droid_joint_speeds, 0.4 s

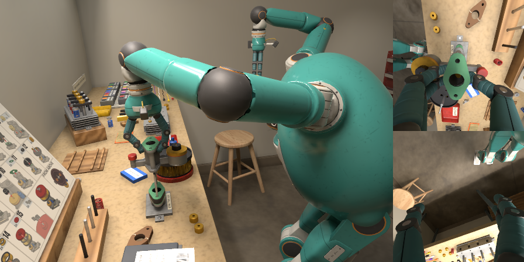R joints 103 135 -53 132 128 -101 -60, 248 -401 1081, 0 0 -100, 0 100 0, 126, tips 0 -75 146, 12 74 147, -12 74 147. L joints 121 90 -82 103 -69 96 64, 465 327 1035, -2 -3 -100, 92 39 -3, 30, tips 0 23 144, 12 -24 146, -12 -24 146. Torso joints 416. Base. Camera 125 1020 1374, 27 -89 -37, -96 -26 -6

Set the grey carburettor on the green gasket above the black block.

[0.00, 0.00, 0.00, 0.00, 0.00, 0.00, 0.00, 0.00, 0.000, 0.000, 0.000, 0.000, 0.000, 0.000, 0.000, 0.000, 0.000, -0.22, 0.03, -0.05, 0.14, -0.12, -0.26, 0.01, 0.88, 0.000, 0.000, 0.000, 0.000, 0.000, 0.000, 0.000, 0.000, 0.000, 0.000, 0.000, 0.000, 0.000]
